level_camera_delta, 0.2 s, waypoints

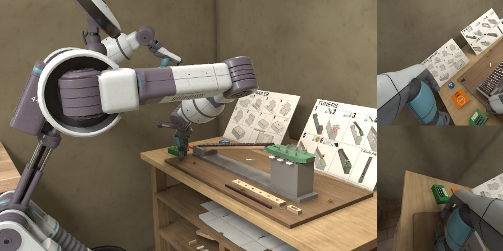R -49 549 1706, 1 100 -1, 8 1 100, 13, tips 24 35 133, 26 82 135, 9 54 92. L -82 214 1880, 0 100 0, -94 0 -35, 42, tips 21 -16 153, 21 -101 155, 9 -55 92. Base. Camera 566, -1 23 97, 100 4 0

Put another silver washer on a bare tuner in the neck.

R500506499500501500501t500500500i500500500m500501500 L501500499500500500499t500500500i500501500m500500500 B500500500
